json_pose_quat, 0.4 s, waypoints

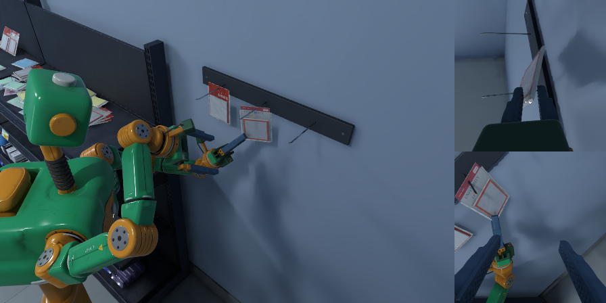R 412 44 1323, 68 42 -60, 7 -86 -51, 80. L 520 208 1253, 62 -24 74, 62 74 -27, 19. Camera 404 -628 1873, 6 78 -63, 100 -7 0
{"right": {"position": [0.412, 0.044, 1.323], "rotation": [0.259, -0.893, 0.066, -0.363], "gripper": 0.080}, "left": {"position": [0.520, 0.208, 1.253], "rotation": [0.861, -0.010, 0.357, -0.361], "gripper": 0.019}}

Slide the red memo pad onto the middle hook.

{"right": {"position": [0.413, 0.044, 1.323], "rotation": [0.262, -0.893, 0.060, -0.362]}, "left": {"position": [0.511, 0.221, 1.234], "rotation": [0.860, -0.014, 0.357, -0.364], "gripper": 0.020}}
